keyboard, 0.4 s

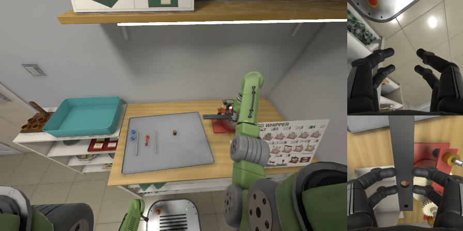R 344 567 453, -2 100 -1, 1 1 100, 25, tips 18 -21 130, 18 20 130, -18 20 129, -18 -21 130. L -262 1074 4, -23 97 -11, -45 -21 -87, 40, tips 18 28 147, 18 -28 147, -18 -28 147, -18 28 147. Base. Camera 1619, 0 77 64, 100 0 0

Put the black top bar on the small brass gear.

R> d68 r32 w40 e2 x15 L> x1
